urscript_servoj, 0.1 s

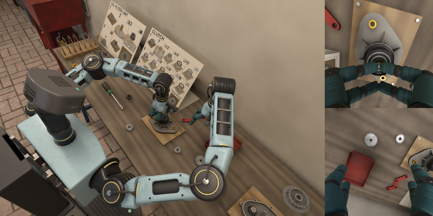R joints 127 53 -105 86 -69 106 111, 483 -302 181, 0 0 -100, -22 97 0, 112, tips 19 -66 131, 19 66 131, -19 66 131, -19 -66 131. L joints 110 0 -99 72 -69 88 -108, 459 -71 64, 0 0 -100, -100 -2 0, 1, tips 19 9 108, 19 -9 108, -19 -6 108, -19 7 108. Torso joints 572. Base. Camera -21 -451 850, 51 40 -76, 66 -75 5
servoj([2.2138, 0.9219, -1.8257, 1.5015, -1.2068, 1.8571, 1.9291]) # right
rq_move(0) # right
set_thumb([0.019, -0.066, 0.131]) # right
set_index([0.019, 0.066, 0.131]) # right
set_middle([-0.019, 0.066, 0.131]) # right
set_ring([-0.019, -0.066, 0.131]) # right
servoj([1.9120, 0.0007, -1.7271, 1.2650, -1.1989, 1.5295, -1.8900]) # left
rq_move(253) # left
set_thumb([0.019, 0.009, 0.108]) # left
set_index([0.019, -0.009, 0.108]) # left
set_middle([-0.019, -0.006, 0.108]) # left
set_ring([-0.019, 0.007, 0.108]) # left
set_torso([0.572])
set_base([0.000, 0.000, 0.0000])

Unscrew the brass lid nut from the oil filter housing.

servoj([2.2132, 0.9210, -1.8259, 1.4996, -1.2069, 1.8571, 1.9281]) # right
servoj([1.9468, -0.0033, -1.7606, 1.2968, -1.1565, 1.4981, -1.3649]) # left
rq_move(255) # left
set_thumb([0.019, 0.007, 0.107]) # left
set_index([0.019, -0.005, 0.106]) # left
set_middle([-0.019, -0.005, 0.106]) # left
set_ring([-0.019, 0.005, 0.106]) # left
set_base([0.000, 0.000, 0.0001])
